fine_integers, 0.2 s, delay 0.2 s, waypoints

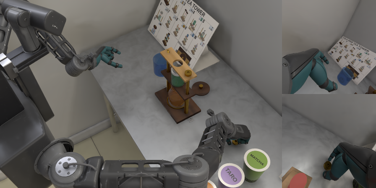R 659 -407 815, 0 0 -100, 86 -50 0, 24, tips 15 20 124, 15 74 125, 6 43 74, -10 40 66. L 536 172 997, 66 -47 -58, -58 -81 0, 47, tips 15 -4 124, 16 -89 126, 6 -44 74, -10 -40 66. Base. Camera -23 -696 2010, 38 50 -78, 73 -68 -8
65888,-40727,81453,-27222,-15667,47,2365,1476,1996,12416,1519,7381,12493,617,4341,7403,-1012,4042,6622,53649,17226,99679,24447,-7803,12634,4702,1501,-422,12437,1551,-8893,12563,646,-4354,7422,-989,-4031,6577,0,0,0

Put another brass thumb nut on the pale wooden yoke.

65860,-40745,81432,-27160,-15767,58,1434,1481,2648,12417,1469,6870,12497,602,4373,7387,-1012,4069,6542,53614,17241,99640,24511,-7810,12593,4689,1500,-430,12438,1549,-8877,12564,647,-4363,7375,-989,-4066,6548,-3,10,0
